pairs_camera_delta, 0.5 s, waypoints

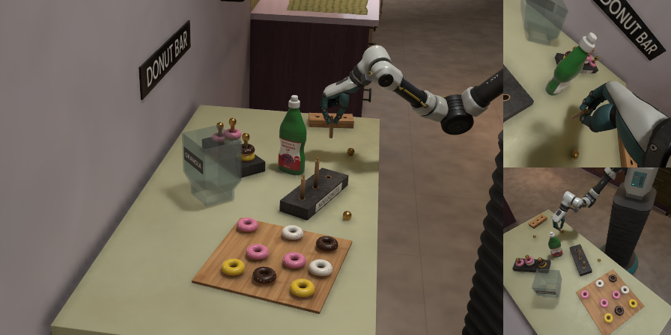R 247 -148 2064, -6 89 45, -97 -16 18, 3, tips 15 38 124, 24 57 125, 6 54 125, -10 43 57, -22 41 51. Base. Camera 935, 1 -89 -45

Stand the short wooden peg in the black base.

position x=-20 y=+52 z=-118 rotation rx=+0.0 ry=-7.0 rz=-3.6 grip=-3 thumb thumb_x=+0 thumb_y=+5 thumb_z=-2 index index_x=-1 index_y=-3 index_z=-1 middle middle_x=+0 middle_y=-1 middle_z=+0 ring ring_x=+0 ring_y=+0 ring_z=+1 little little_x=+1 little_y=+0 little_z=+1 | base forward=+0 left=+0 turn_left=+0.0
